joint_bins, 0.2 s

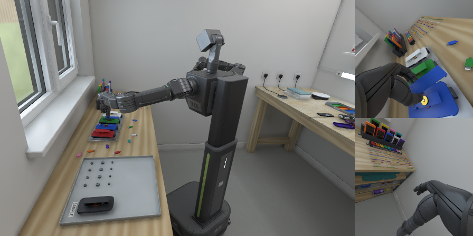R joints 102 72 -91 126 69 -75 56, 481 -266 1083, 0 -1 -100, 100 0 0, 81, tips 13 -11 103, 20 90 104, 5 89 105, -8 34 55, -18 33 50. L joints 46 75 -57 83 94 -44 -22, 526 453 899, -2 1 -100, -93 37 2, 26, tips 13 -20 104, 20 -59 105, 6 -58 105, -9 -35 47, -18 -35 43. Torso joints 738. Base. Camera -743 975 1525, 67 -62 -42, -65 -76 8

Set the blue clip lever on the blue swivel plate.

128 128 128 128 128 128 128 253 128 128 128 128 128 128 128 128 128 128 128 128 128 128 128 135 111 135 84 147 100 69 37 128 128 128 128 128 128 128 128 128 128 128 128 128 128 128 128 128 128 128
